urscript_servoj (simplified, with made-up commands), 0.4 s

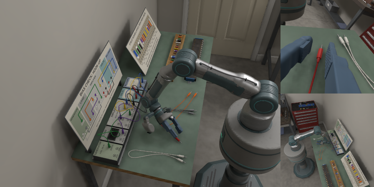R joints -1 66 90 30 86 3, 415 132 42, -78 49 -40, 47 87 15, 32. Torso joints 267. Base. Camera 252 995 1328, 26 -63 -73, -94 -33 -5
servoj([-0.0191, 1.1560, 1.5717, 0.5283, 1.5088, 0.0578])
rq_move(164)
set_torso([0.267])
set_base([0.000, 0.000, 0.0000])

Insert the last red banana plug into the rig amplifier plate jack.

servoj([-0.0236, 1.1885, 1.5721, 0.5413, 1.4788, 0.0460])
rq_move(204)
